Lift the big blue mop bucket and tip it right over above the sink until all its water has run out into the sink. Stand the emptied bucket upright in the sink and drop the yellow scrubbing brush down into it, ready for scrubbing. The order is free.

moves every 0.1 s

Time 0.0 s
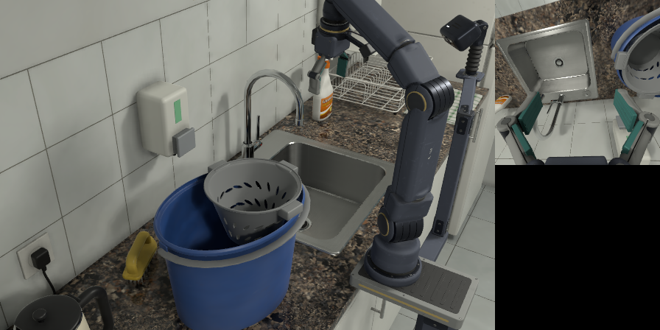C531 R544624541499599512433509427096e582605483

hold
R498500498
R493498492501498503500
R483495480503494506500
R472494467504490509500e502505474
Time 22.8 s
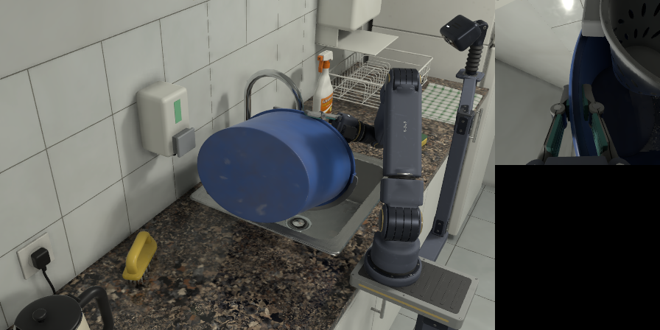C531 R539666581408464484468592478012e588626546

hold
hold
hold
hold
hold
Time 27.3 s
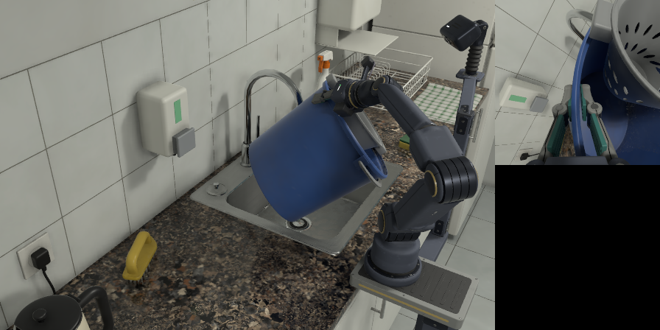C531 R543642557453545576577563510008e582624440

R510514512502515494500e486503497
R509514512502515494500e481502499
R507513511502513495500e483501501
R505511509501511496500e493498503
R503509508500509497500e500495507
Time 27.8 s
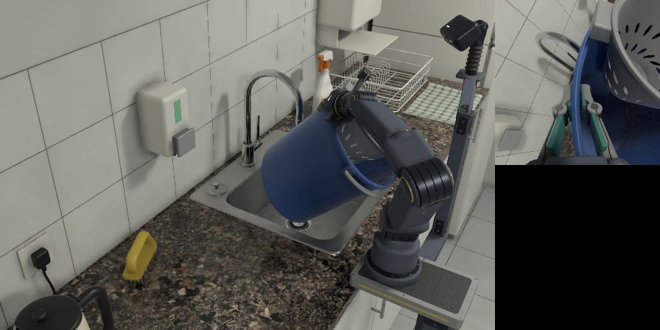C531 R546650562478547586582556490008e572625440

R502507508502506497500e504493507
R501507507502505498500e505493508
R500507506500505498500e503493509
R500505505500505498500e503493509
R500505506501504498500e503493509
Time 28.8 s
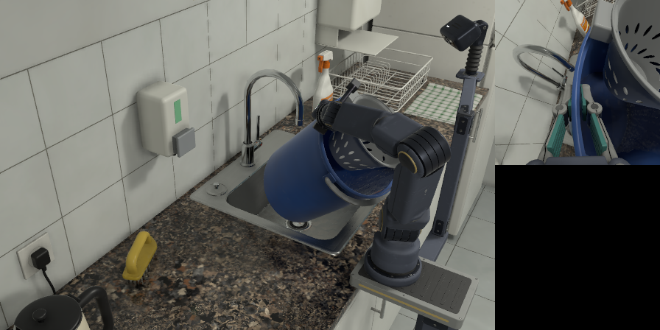C531 R547659571501545589581552473008e573617451

R498508509500505498500e504486525
R497510511500506498500e505484532
R495513512500506498500e505483540
R493516515500507497500e506482553
R490519518499506498500e508483568
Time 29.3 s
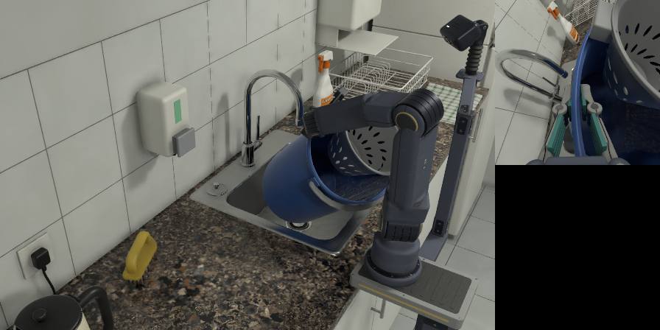C531 R544666577515544589578550462008e574608472

R488521520499506499500e509488581
R486525521498506498500e504498588
R483529524496505497500e493509584
R484531526494504497500e486517572
R482533525494502495500e480523562
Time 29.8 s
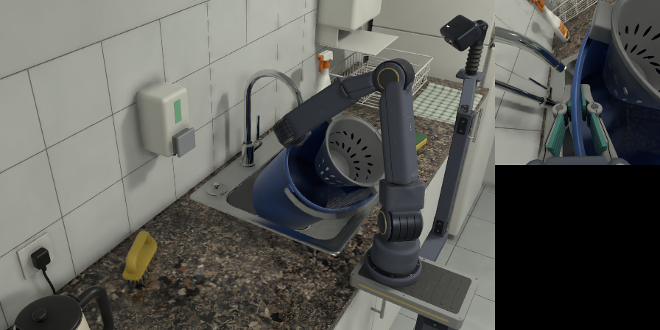C531 R534683591529547583573545449008e574609517

R484533526492501494500e480526553
R485533525489499492500
R487534525488498491500
R487532525487497489500
R486530524486495487500
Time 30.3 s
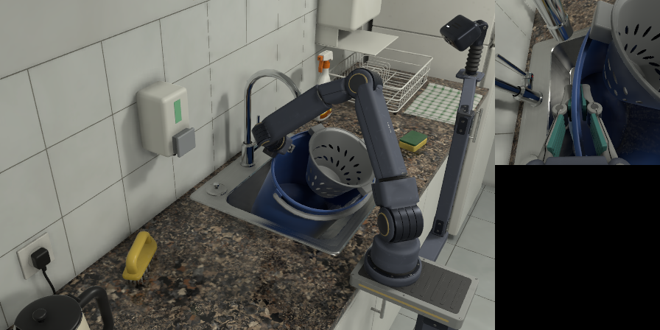C531 R526703605535560572579522443008e565624542

R486527522486493487500
R486524521487492486500e482532524
R486524519487491485500e481534521
R485524517490489486500e480532516
R488525514492490488500
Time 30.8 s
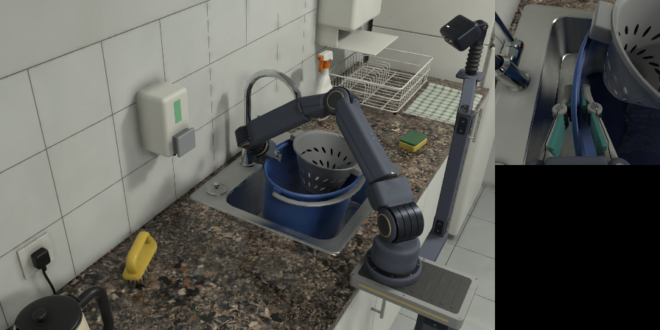C531 R518716615540566564588491453008e555642554

R491524510494491490500
R495517506
R498510502
R499505501500499502500
R500502500
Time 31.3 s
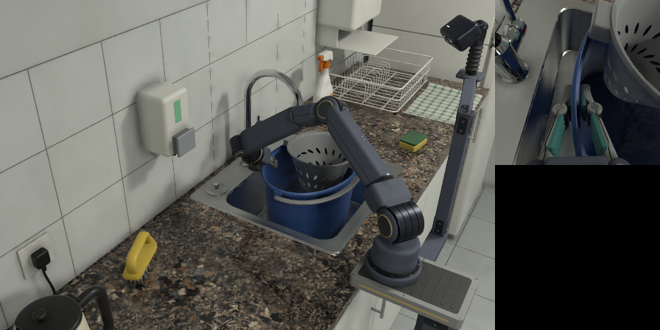C531 R515724618543564563589479460008e550649557

hold
hold
hold
hold
hold
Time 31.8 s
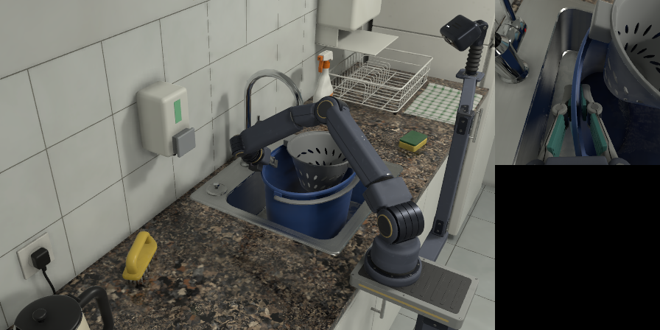C531 R515724618543564563589479460008e550649557

hold
hold
hold
hold
hold
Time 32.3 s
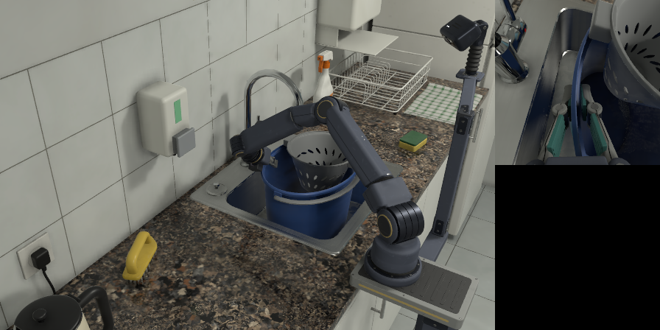C531 R515724618543564563589479460008e550649557

R500502500500499502532
R500502500501499500500
hold
hold
hold
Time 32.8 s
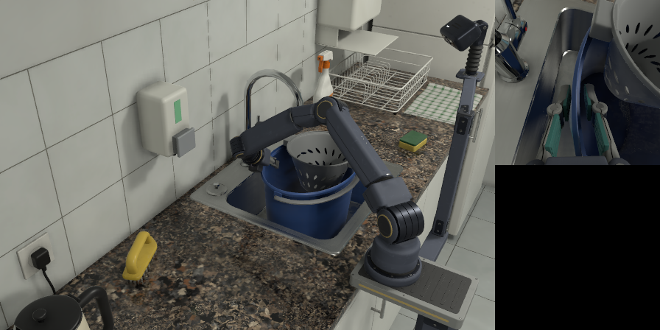C531 R515725618543564564590479461019e550650557

hold
hold
hold
hold
hold
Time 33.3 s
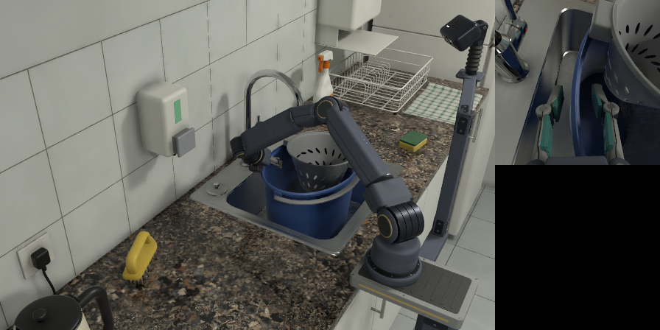C531 R515725618542564564590480461040e550649557

R499494498
R497486496
R494474490
R492464484500500501504e504480489
R490461476500499502500e507475486
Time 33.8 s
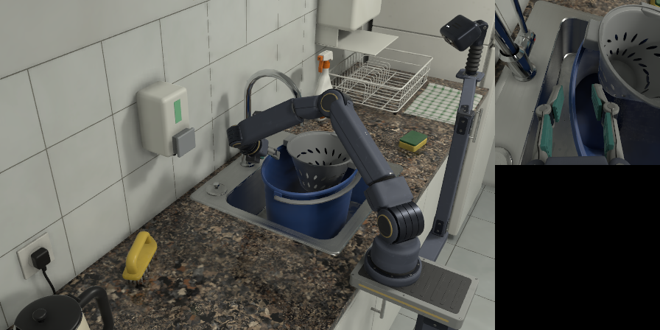C531 R513714613542564564590480461040e551643553

R489463469500499503507e506473482
R484469462501498504500e502476480
R479478458501498505509e497481481
R473488456501497505500e491488483
R469494456501497505500e487495486
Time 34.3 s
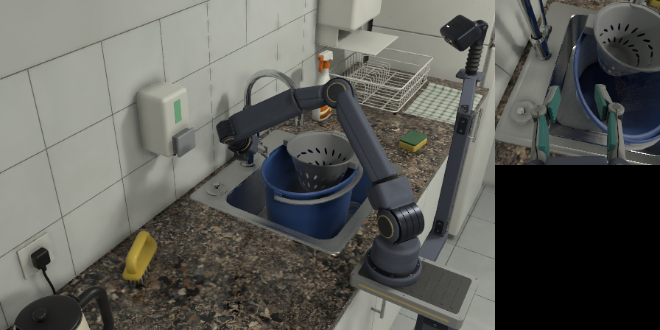C531 R503699592533566567593489465049e551631543

R467499457501497506500e483499488
R467501459501497506500e481501488
R466502458501497506500e479503488
R466503458501497506503e478505487
R466503458501497506503e478506486
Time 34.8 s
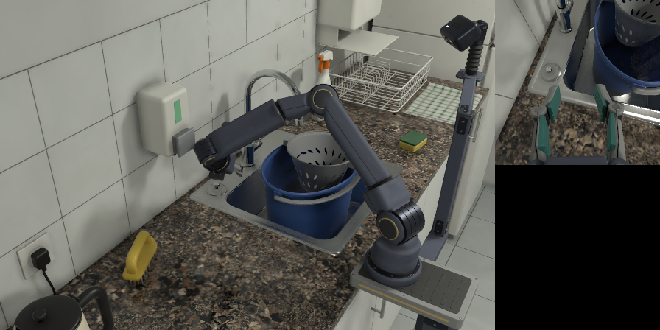C531 R482700566520568571596501471049e541632536

R466502459500497506500e477507485
R466502459500497506500e477509484
R466503458501497507500e477510483
R466503458501496507500e476511481
R466503459501496506500e476512479
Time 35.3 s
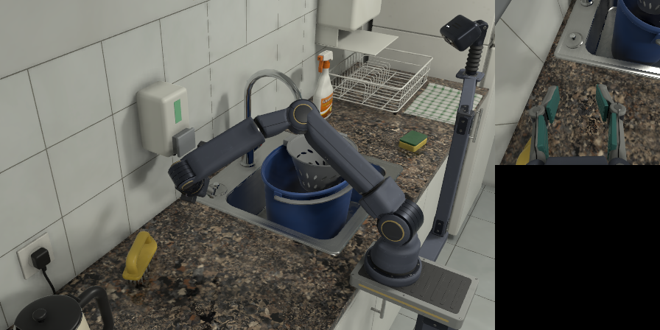C531 R463701543508568573596513477052e527637526

R466503459501497506500e476514477
R466504459500496507500e477515476
R466504459500496507500e478516474
R467505459501496506500e479518471
R466506459501496507500e480520469
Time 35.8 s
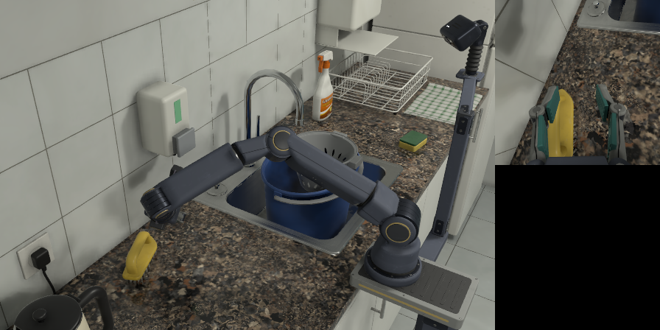C531 R445703520495568574596525483052e514646511

R466506459500496507500e481522467
R470505463500496506500
R474505469501497505500
R481504478501498504500
R489502487500498503500
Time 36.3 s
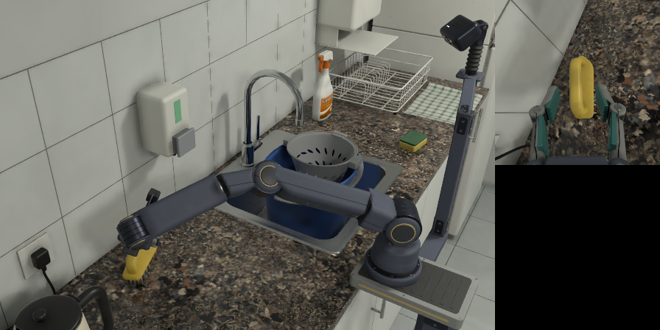C531 R432706503486566574594533488052e506658494

R494500495
hold
hold
hold
R500500500
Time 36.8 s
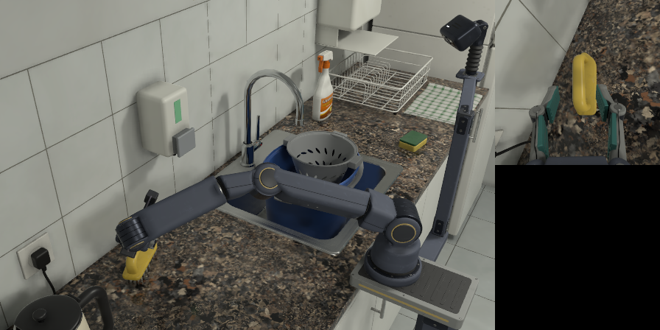C531 R431706502485566573593534489052e506659492

R500501500
R499507504
R497514509
R494523515500501500500
R493530520
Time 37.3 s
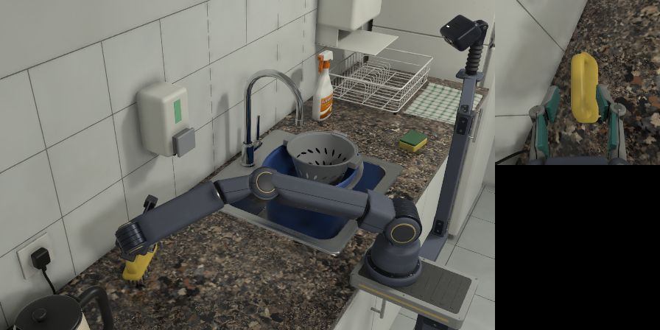C531 R429714507486566573593534488052e505662494

R494530523
R495524522
R496516516
R498510510
R499504505
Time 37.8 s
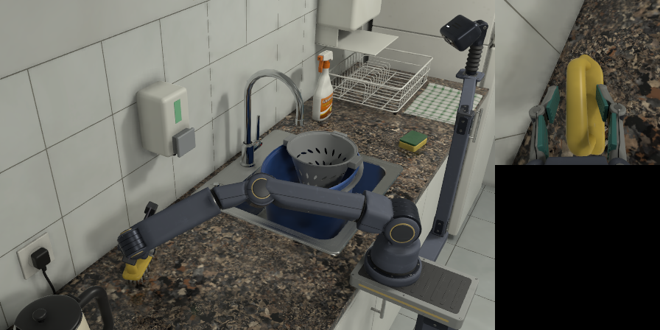C531 R427724516486566573593534488052e504668498

hold
hold
R500500500500500500460
R500500500500501500460e500503502
R500500500500500500460
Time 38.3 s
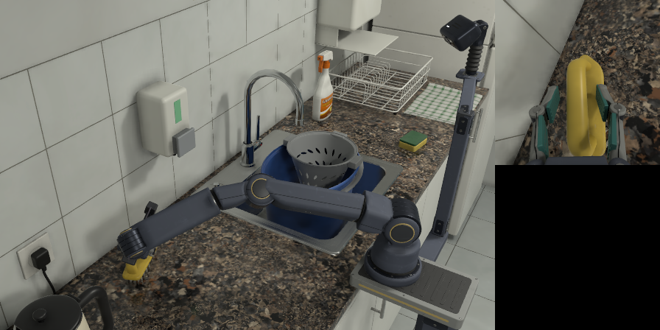C531 R427724516486567573593534487051e503669498

R500500500500500500500
R500500500500500500460
R500500500500500500460
R500500500
hold
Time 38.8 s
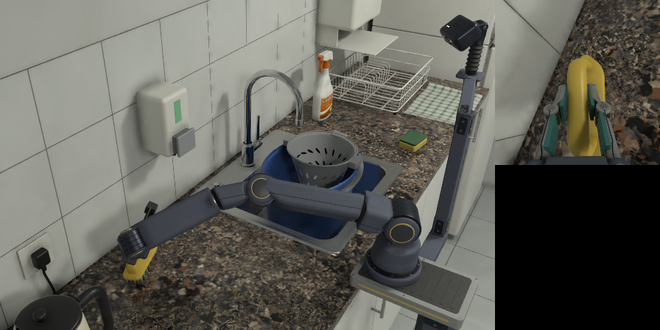C531 R427724516486566573593534487025e504669498

hold
hold
hold
hold
R502493500
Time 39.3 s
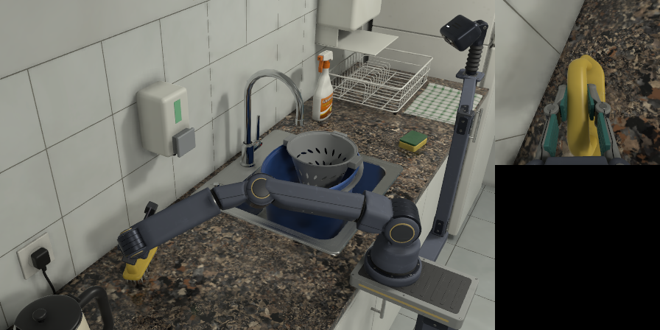C531 R427723516486566573593534487025e504669499

R504484501
R507472502
R510464503
R508469503
R505479502
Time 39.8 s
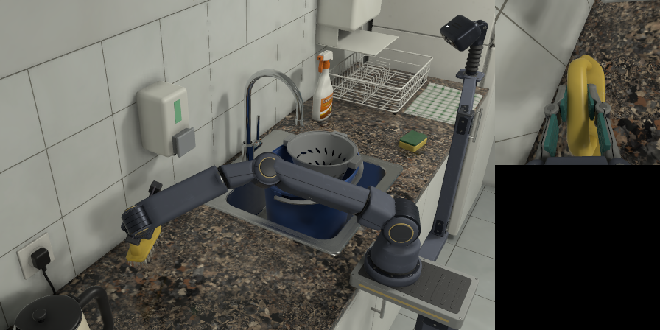C531 R430709517485567573593534487025e507658502

R503490501
hold
hold
hold
R503498502499499499500
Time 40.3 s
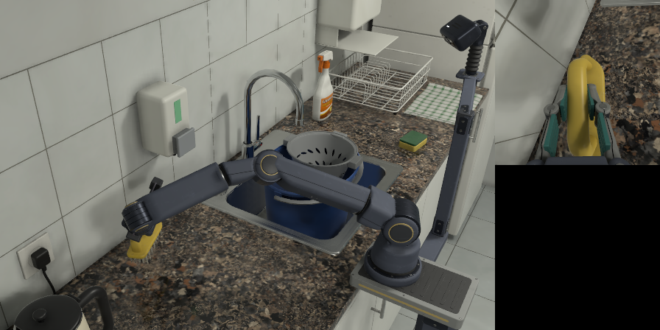C531 R431707518486567573593534487025e508656502

R509495506499497498500e507490515
R518491514497495496500
R527488520495493493500
R535484525494490491500
R540482528494489490500e540464538
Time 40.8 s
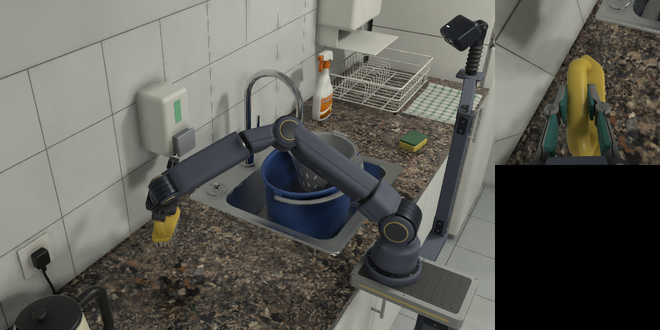C531 R445701528483573566597523499025e518643517

R542481529493489490500e544468535
R542482529493488489500e546471530
R542483530493488489500e547474525
R542483530493488490500e548478521
R542484530493487490500e549481518
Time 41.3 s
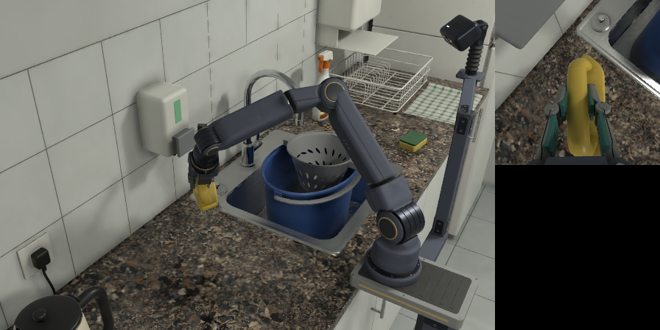C531 R468691544484584552598506521025e544627533

R542485530493487490500e548485515
R541487529494487491500e546489513
R539489528494487492500e544494512
R537490527493487493500e541498512
R536492526493487494500e538502512
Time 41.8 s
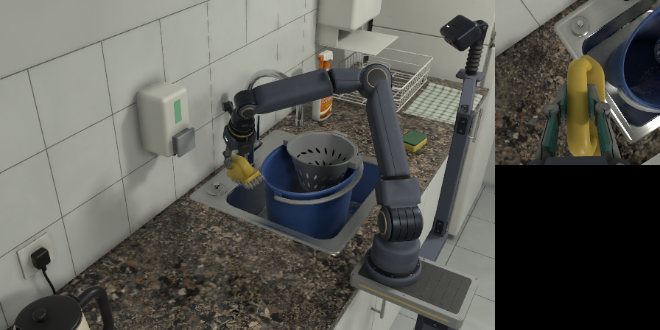C531 R490685559485592537589496545025e570622540

R534493525494488494500
R532496522494488493500e523488486
R527497518494489494500e506468452
R523494517496491497500e500472454
R522493517497492498500e501486473
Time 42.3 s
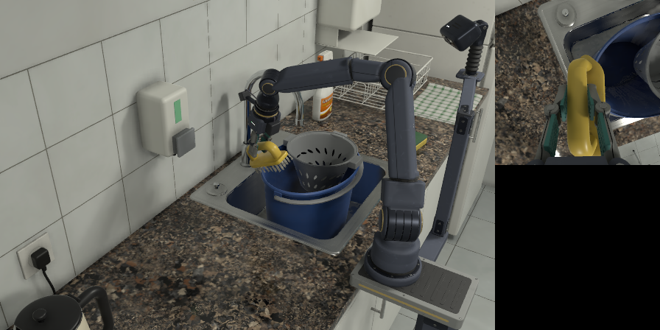C531 R505683570487596524578494563025e580614529

R523496517497492497500e501493484
R525498518496490496500e500496490
R527502520495489495500e500499497
R527513519494488495500e500502505
R526525517494487496500e499505511
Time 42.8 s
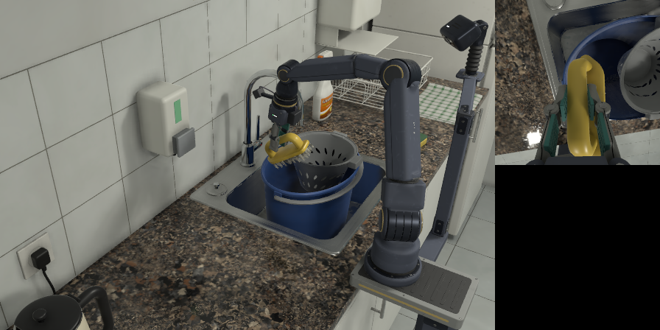C531 R518684580490599514565496576025e580612525

R518535512495489497500e495506512
R509540506497493498500e489506511
R504541502499496499500e486506509
R502538501499498499500e489506510
R501532500
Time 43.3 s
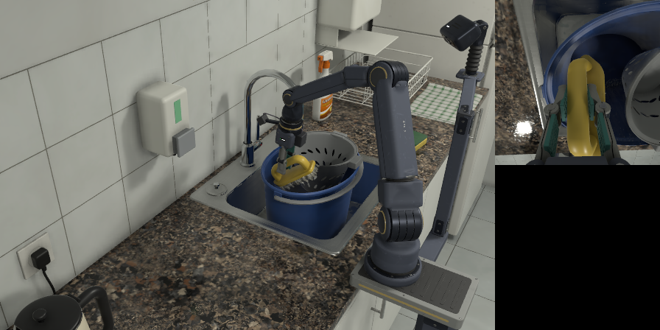C531 R523706583492599507555499584025e575616532

R500527500500499500500
R500519500
R500511499
R500504500
R500501500
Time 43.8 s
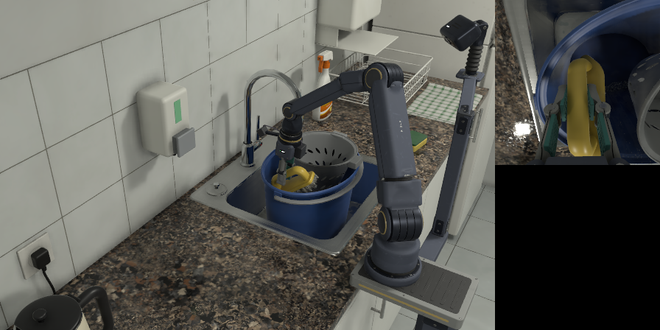C531 R523715583492599507554499584025e574618536

hold
hold
R500500500500500500518
hold
hold
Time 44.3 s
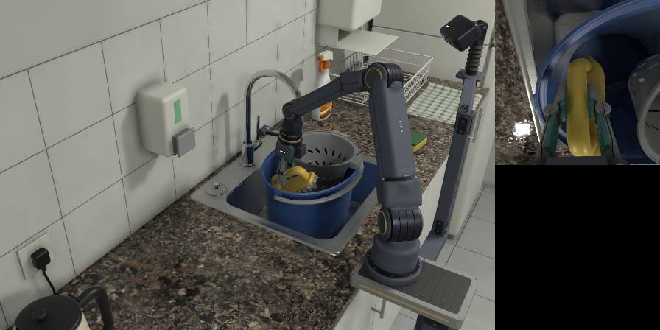C531 R523715583492599507554499584027e574618536

hold
hold
hold
hold
hold
